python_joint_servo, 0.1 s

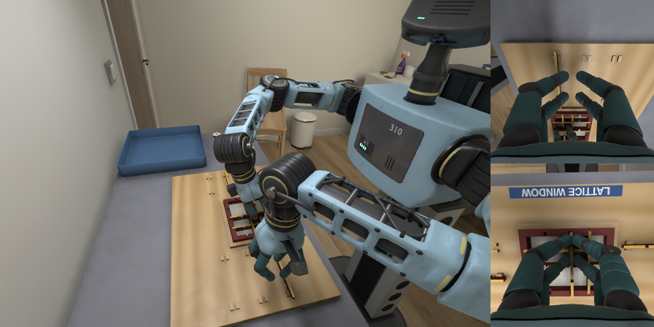R joints 99 8 -103 70 -61 91 149, 445 3 46, -33 0 -94, 0 100 0, 0, tips 19 -7 130, 19 7 130, -19 8 132, -19 -10 131. L joints 98 50 -92 104 96 -92 -125, 470 194 81, 0 -2 -100, 100 0 0, 9, tips 19 13 131, 19 -12 131, -19 -13 131, -19 13 131. Torso joints 632. Base. Camera 601 464 518, -20 -81 -55, -97 23 2
right.servo_j([1.719, 0.137, -1.803, 1.230, -1.070, 1.594, 2.609])
right.gripper.move(0.000)
right.move_thumb(0.019, -0.007, 0.130)
right.move_index(0.019, 0.007, 0.130)
right.move_middle(-0.019, 0.008, 0.132)
right.move_ring(-0.019, -0.010, 0.131)
left.servo_j([1.711, 0.870, -1.608, 1.818, 1.684, -1.598, -2.188])
left.gripper.move(0.009)
left.move_thumb(0.019, 0.013, 0.131)
left.move_index(0.019, -0.012, 0.131)
left.move_middle(-0.019, -0.013, 0.131)
left.move_ring(-0.019, 0.013, 0.131)
torso.move(0.632)
base.move(0.000, 0.000, 0.000)

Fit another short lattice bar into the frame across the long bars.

right.servo_j([1.714, 0.139, -1.806, 1.234, -1.074, 1.588, 2.609])
right.move_thumb(0.019, -0.005, 0.129)
right.move_index(0.019, 0.004, 0.129)
right.move_middle(-0.019, 0.001, 0.129)
right.move_ring(-0.019, -0.004, 0.129)
left.gripper.move(0.010)
left.move_index(0.019, -0.012, 0.130)
